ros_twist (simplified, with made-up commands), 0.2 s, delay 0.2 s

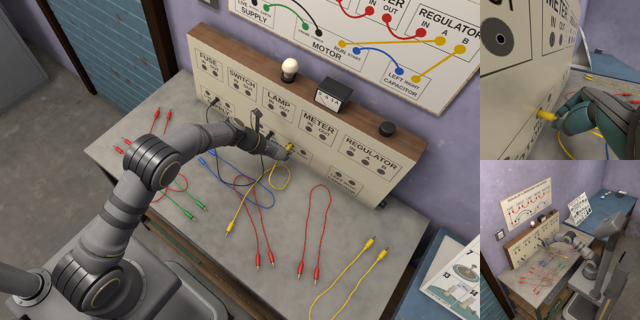R 651 -87 871, 61 -3 -79, -4 -100 1, 0, tips 10 35 103, 13 46 106, 6 37 54. Base. Camera 144 -317 1739, 39 32 -86, 63 -78 0

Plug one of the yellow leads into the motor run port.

twist: {linear: {x: -0.008, y: -0.001, z: 0.007}, angular: {x: 0.00, y: 0.00, z: 0.00}}
gripper: {position: 0.010}
thumb: {thumb_x: -0.007, thumb_y: -0.114, thumb_z: 0.026}
index: {index_x: -0.019, index_y: 0.124, index_z: 0.024}
middle: {middle_x: 0.000, middle_y: -0.003, middle_z: 0.022}
cmd_vel: {linear: {x: 0.002, y: 0.000}, angular: {z: 0.00}}
